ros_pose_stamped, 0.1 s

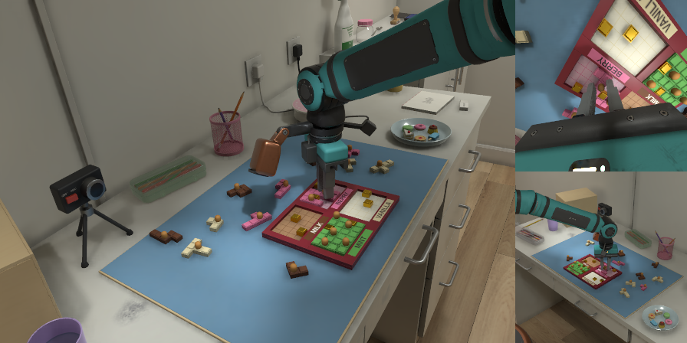R 667 -214 37, 0 0 -100, -82 57 0, 20. Camera 261 430 527, 59 -64 -50, -77 -64 -9
pose: {position: {x: 0.6667, y: -0.2135, z: 0.0374}, orientation: {x: -0.463, y: 0.886, z: 0.001, w: 0.001}}
gripper: {position: 0.0199}

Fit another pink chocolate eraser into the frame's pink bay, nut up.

pose: {position: {x: 0.6667, y: -0.2139, z: 0.0479}, orientation: {x: -0.463, y: 0.886, z: 0.001, w: 0.001}}
gripper: {position: 0.0249}
